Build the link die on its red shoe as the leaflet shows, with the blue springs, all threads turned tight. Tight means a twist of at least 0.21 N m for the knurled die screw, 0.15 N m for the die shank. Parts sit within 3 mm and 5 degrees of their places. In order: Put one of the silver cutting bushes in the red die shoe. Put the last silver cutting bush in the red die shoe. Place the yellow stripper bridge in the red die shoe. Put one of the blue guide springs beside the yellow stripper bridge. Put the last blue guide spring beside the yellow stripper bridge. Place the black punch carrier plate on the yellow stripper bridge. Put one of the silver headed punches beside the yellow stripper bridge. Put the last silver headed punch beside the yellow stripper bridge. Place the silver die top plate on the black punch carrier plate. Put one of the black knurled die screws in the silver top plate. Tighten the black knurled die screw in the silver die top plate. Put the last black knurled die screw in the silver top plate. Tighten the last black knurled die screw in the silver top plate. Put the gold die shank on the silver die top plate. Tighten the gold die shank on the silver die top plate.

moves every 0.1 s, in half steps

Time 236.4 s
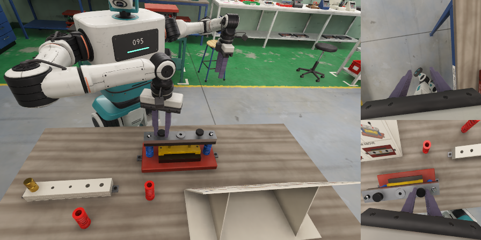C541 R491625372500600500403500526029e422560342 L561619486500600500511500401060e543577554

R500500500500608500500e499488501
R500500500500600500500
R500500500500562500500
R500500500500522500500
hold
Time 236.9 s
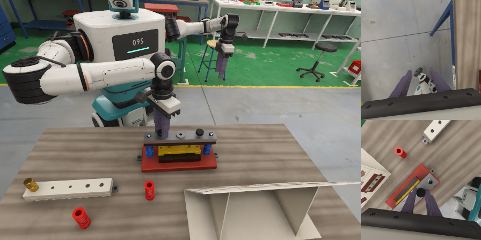C541 R491625372500600500434500575029e422558342 L561619486500600500511500401060e543577554

hold
R500500500500498500510
R500500500500488500509
R500500500500452500500
R500500500500414500500
R500500500500396500500
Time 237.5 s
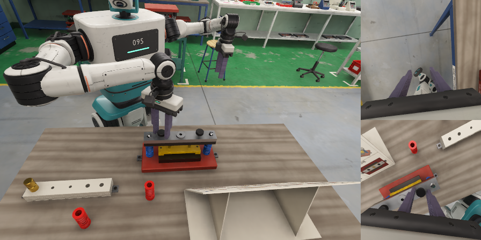C541 R491625372500600500408500538038e422559342 L561619486500600500511500401060e543577554

R500500500500392500500
R501500499500392500500
R500500500500392500500e500500500
R500500500500392500500
R500500500500392500500
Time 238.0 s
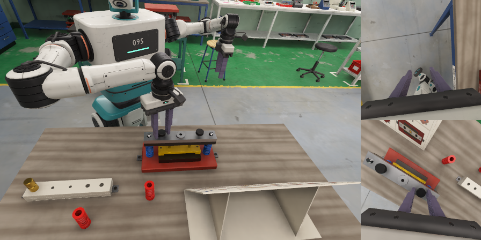C541 R491625372500600500419500441038e423560342 L561619486500600500511500401060e543577554

R500502500500392500500
R500500500501392499500
R500500500501392499500
R500500500500394500500
R500500500500394500500
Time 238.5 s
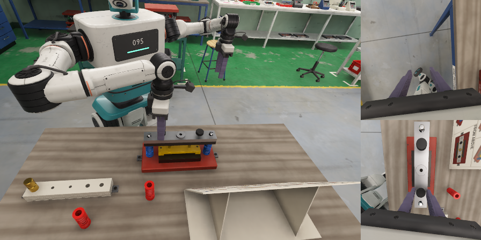C541 R491625372500600500507500400038e423563342 L561619486500600500511500401060e543577554

R500500500500392500500
R500500500500392500500e500498500
R500500500500392500500
R500500500500392500500
R500500500501392499500
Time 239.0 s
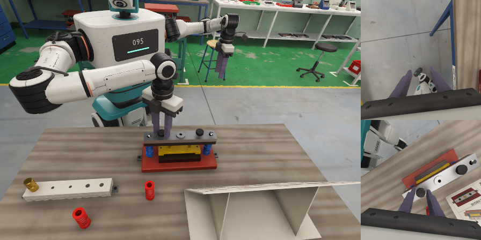C541 R491625372500600500589500454038e423564342 L561619486500600500511500401060e543577554

R500500500501392499500
R500500500500394500500
R500500500500394500500
R500500500500392500500
R500500500500392500500
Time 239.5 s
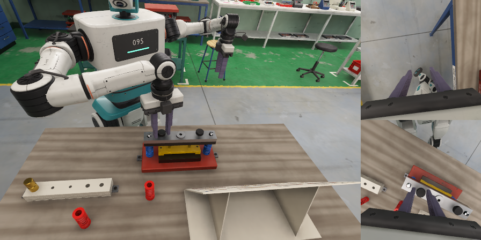C541 R491625372500600500586500552038e423566341 L561619486500600500511500401060e543577554

R500500500500392500500e500498500
R500500500500392500500
R500500500500392500500
R500500500500392500500
R500500500499400499481
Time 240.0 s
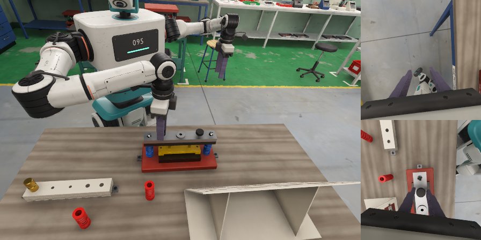C541 R491625372500600500502500600038e423567341 L561619486500600500511500401060e543577554

R500500500499440499500
R500500500500490500500
R500500500500546500500
R500500500500590500500
R500500500500608500500e501488501
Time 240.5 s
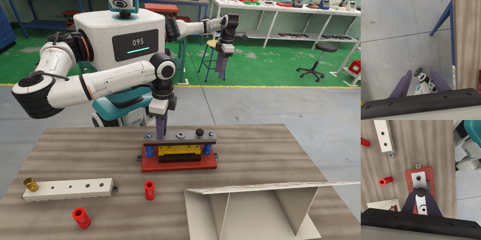C541 R491625372500600500529500596029e423567341 L561619486500600500511500401060e543577554

R500500500500610500500
R500500500500610500500
R500500500500610500500
R500500500501610501500
R500500500501610501500
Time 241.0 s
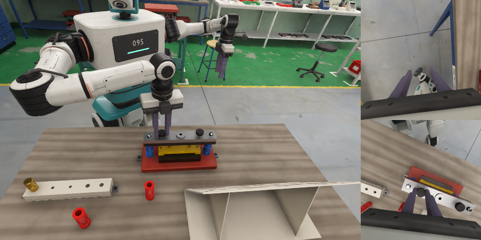C541 R491625372500600500597500523029e423565341 L561619486500600500511500401060e543577554

R501500501500610500500
R501500501500610500500
R501500501500610500500
R501500501500610500500
R501500501500610500500e500490500
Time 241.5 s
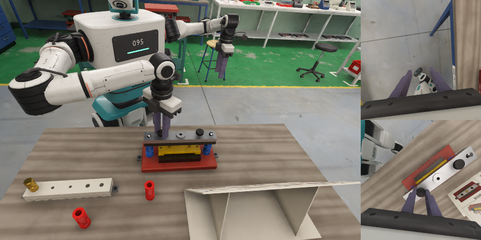C541 R491625372500600500569500428029e423565341 L561619486500600500511500401060e543577554

R501500501501610501500
R501500501501610501500
R501500501500610500500
R503500500500610500500
R503500500500610500500e501490501
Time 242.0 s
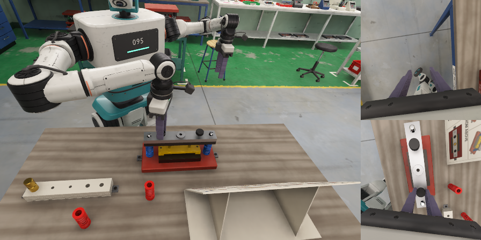C541 R491625372500600500473500404029e423563341 L561619486500600500511500401060e543577554

R503500500500610500500
R501502499500610500500
R500502500500612500500
R499502501500614500500
R501500501500614500500
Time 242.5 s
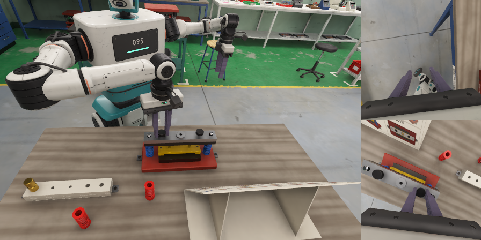C541 R491626372500600500407500463030e423561342 L561619486500600500511500401060e543577554

R500500500500614500500e499486501
R500500500500614500500
R500500500500606500500
R501500499501566501500
R500500500501526501500
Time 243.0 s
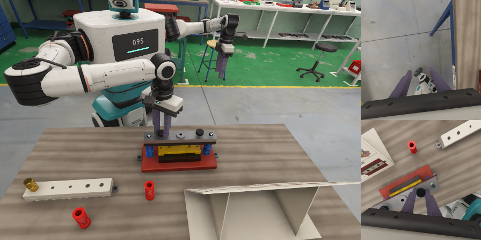C541 R491626372500600500414500550029e423559342 L561619486500600500511500401060e543577554

R500500500500508500500
hold
R500500500500502500515
hold
hold
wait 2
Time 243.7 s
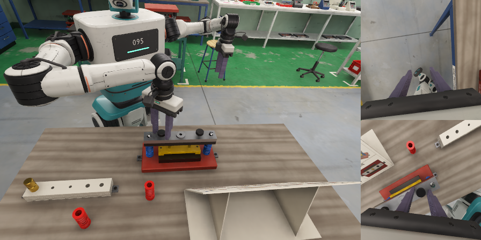C541 R491626372500600500414500552044e423559342 L561619486500600500511500401060e543577554

hold
R500498500
R500482500
R499464499
R490456495500494500500
R477456489500484500503
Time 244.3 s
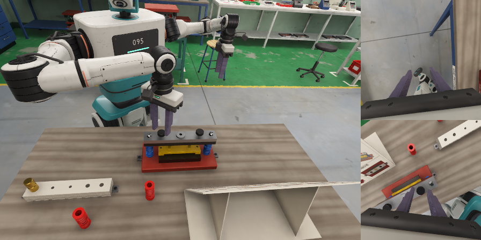C541 R490619372500600500414500550044e421556342 L561619486500600500511500401060e543577554

R448466477500466500500
R421478465500450500500
R405488459500440500500
R401496457500438500500
R401502457501436501500
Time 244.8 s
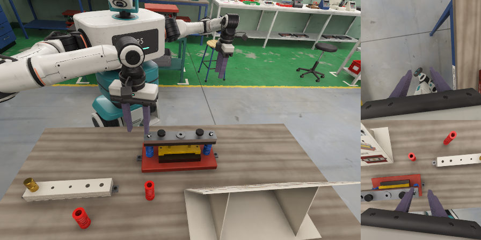C541 R469614363501600500400501507047e398558339 L561619486500600500511500401060e543577554

R402506456500436503500
R402510456499436501500
R401510457499436501500
R401512457500436503500
R402514456501436501500
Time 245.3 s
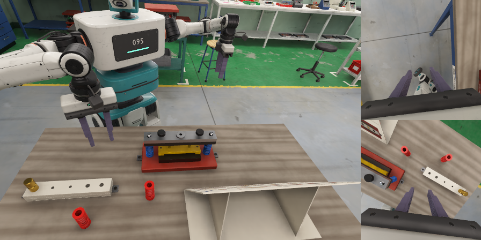C541 R442616351500600500414500449047e369564346 L561619486500600500511500401060e543577554

R403516457500438500500
R403520457499438501500
R403522457499436501500
R403524457499436501500
R403528457499438501500
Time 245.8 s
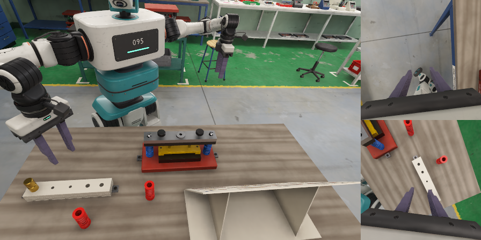C541 R416622339501600500457500409047e345568362 L561619486500600500511500401060e543577554

R406532458500440503500e451514559 Le499500501
R410540459500440503500
R419548463500444500500
R439558474500460500500
R463562485499476501500
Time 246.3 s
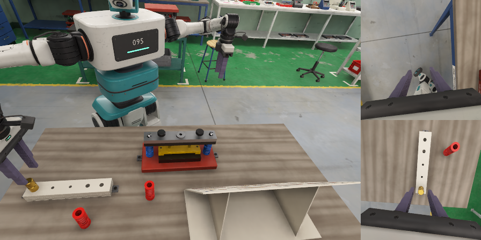C541 R393634329501600501506501400047e335570376 L561619486500600500511500401060e543577554

R483558493
R496548498
R501530499
R501514499
R500506500
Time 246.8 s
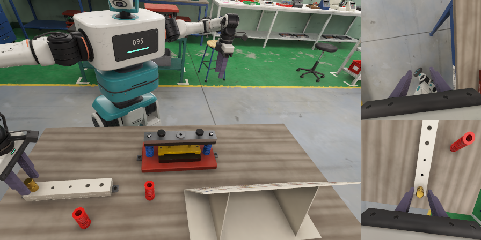C541 R391645328500600500511500401047e335569377 L561619486500600500511500401060e543577554

hold
R500500500
hold
R500498500500498500468
hold
R500500500500500500500
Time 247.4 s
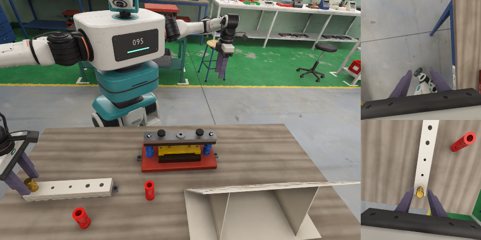C541 R391645328500600500511500401047e334569377 L561619486500600500511500401060e543577554

hold
hold
hold
hold
hold
hold
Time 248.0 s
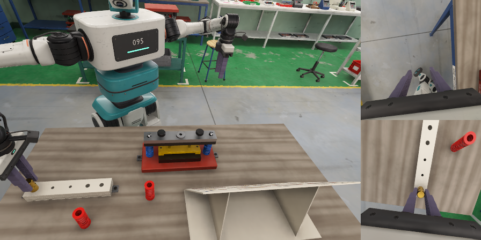C541 R391645328500600500511500401025e334569377 L561619486500600500511500401060e543577554

hold
R501496499
R501480499
R503460500500498500500
R519444507499486499500
R539436517500472500500e512508484
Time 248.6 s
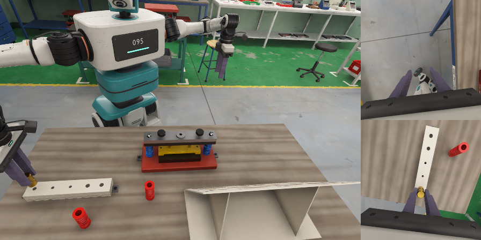C541 R394636329500600500518500402025e335569377 L561619486500600500511500401060e543577554

R565438525500454500500
R584446532500440500500
R594454537501432501500
R598460539501428501500
R598466539501428499500
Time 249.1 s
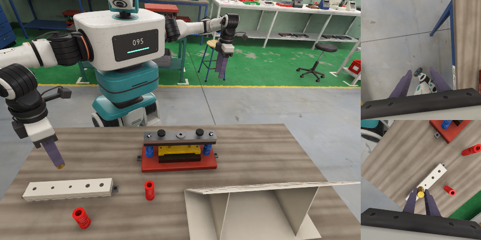C541 R415623337499600500566500425025e346569362 L561619486500600500511500401060e543577554

R598470539501428499500
R600472540501426499500
R602474540501426499500e588476443
R602476540501426499500
R601478539499426499500
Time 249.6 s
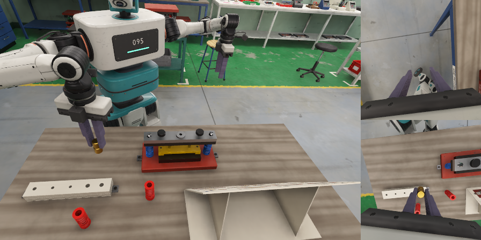C541 R445615349499600500600501493025e369563345 L561619486500600500511500401060e543576554

R601480542500426497500
R602482540501426499500
R602484540501426499500e613482483
R602484540499424499500e611482493
R602486540500424497500e608486501
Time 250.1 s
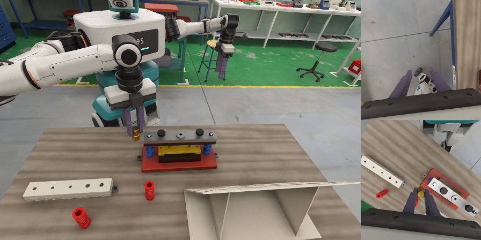C541 R470611359499600500584501554025e400559339 L561619486500600500511500401060e543577554

R602488540500426497500
R601492539500426497500
R601496539499424499500
R601504539499426499500
R596510536500430497500
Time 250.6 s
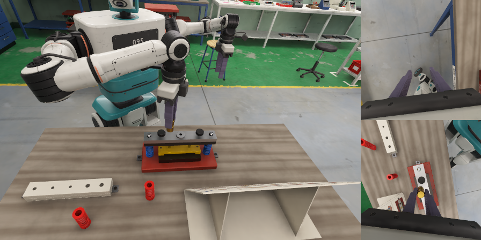C541 R498610370499600500528500596025e430558345 L561619486500600500511500401060e543577554

R568520525500450497500
R539524514499472499500
R517520504499486499500
R504512499
hold
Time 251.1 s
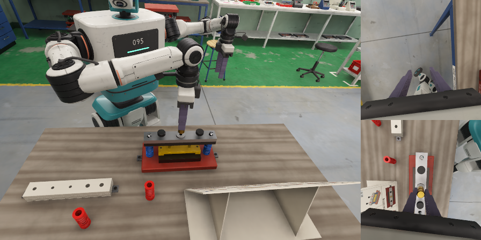C541 R509615374500600500501500600025e440560349 L561619486500600500511500401060e543577554

R500500500
hold
hold
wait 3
R500500500
R499504499
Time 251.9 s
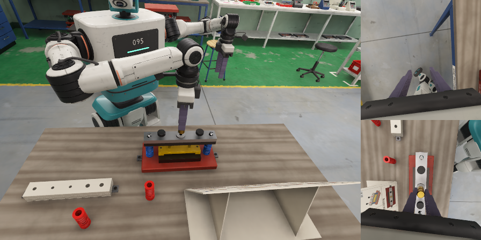C541 R509615374500600500501500600025e440560349 L561619486500600500511500401060e543577554

R500508497
R500510497
R500512500
R499508501
R500498500
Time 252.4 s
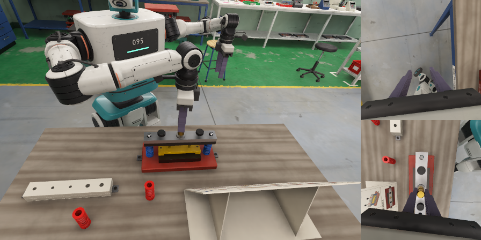C541 R509617374500600500501500600025e439562348 L561618486500600500511500401060e543577554

hold
hold
hold
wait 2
R503498500500546500500
R501498501500590500500
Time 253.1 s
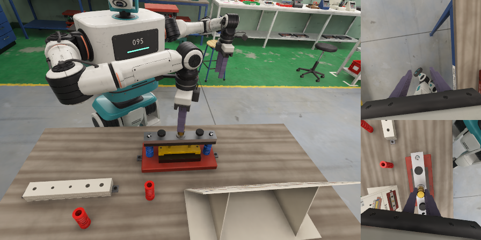C541 R509617374500600500524500597024e439561349 L561619486500600500511500401060e543577554

R503498500500604500500
R503500500500606500500
R503500500500606500500
R503500500500606500500
R503500500500608500500
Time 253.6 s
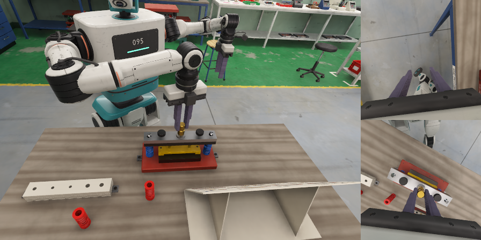C541 R509617374500600500595500532024e439560349 L561619486500600500511500401060e543577554

R503500500500608500500
R501500499500606500500
R501500499500606500500
R501500499500606500500
R501500499500606500500
